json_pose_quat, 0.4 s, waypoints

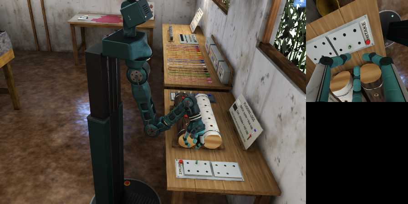R 405 21 153, 0 0 -100, -85 53 1, 35, tips 0 -26 153, 22 13 152, -22 13 152. Base. Camera 533 -1090 1063, -27 81 -51, 94 35 5
{"arm": {"position": [0.405, 0.021, 0.153], "rotation": [0.001, 0.484, -0.875, -0.003], "gripper": 0.035, "thumb": [0.000, -0.026, 0.153], "index": [0.022, 0.013, 0.152], "middle": [-0.022, 0.013, 0.152]}, "base": [0.000, 0.000, 0.000]}

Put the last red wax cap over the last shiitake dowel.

{"arm": {"position": [0.343, 0.001, 0.063], "rotation": [0.000, 0.372, -0.928, -0.001], "thumb": [0.000, -0.026, 0.152], "index": [0.022, 0.013, 0.153]}}
